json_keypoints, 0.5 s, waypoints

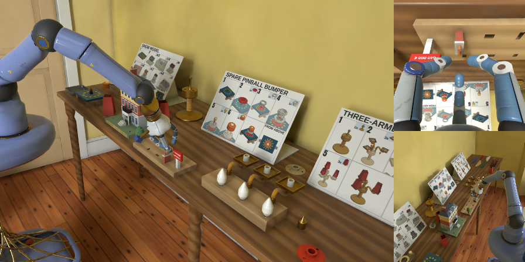R 548 -386 91, 42 3 -91, 43 88 22, 31, tips 0 -23 146, 21 12 146, -21 12 146. Base. Camera -68 -1307 701, 57 69 -44, 79 -62 4
{"arm": {"points": [498.3, -389.4, 199.8, 537.3, -408.5, 85.0, 559.1, -363.4, 96.4], "thumb": [0.0, -23.4, 146.4], "index": [20.8, 11.8, 146.3], "middle": [-20.6, 12.0, 146.3]}, "base": [0.0, 0.0, 0.000]}

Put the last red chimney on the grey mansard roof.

{"arm": {"points": [496.7, -386.0, 165.2, 535.7, -407.6, 50.8, 557.4, -361.6, 61.3], "thumb": [0.0, -24.0, 146.4], "index": [20.8, 11.9, 146.2], "middle": [-20.6, 12.1, 146.2]}}
